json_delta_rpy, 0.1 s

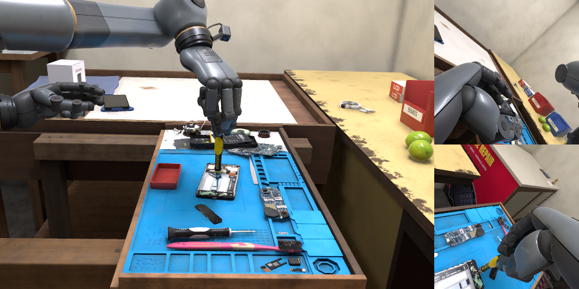R 728 -151 135, -2 -8 -100, 14 -99 8, 4, tips 17 35 123, 24 55 124, 6 56 124, -14 43 56. L 540 25 150, 89 -45 -6, -46 -89 -5, 42, tips 17 -17 124, 26 -76 124, 6 -75 124, -13 -41 66. Camera 451 -746 353, 39 85 -36, 91 -40 3

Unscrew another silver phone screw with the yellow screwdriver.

{"right": {"position": {"x": 0.0, "y": 0.1, "z": 0.0}, "grip": 0.00}, "left": {"position": {"x": 0.0, "y": 0.1, "z": 0.0}}}
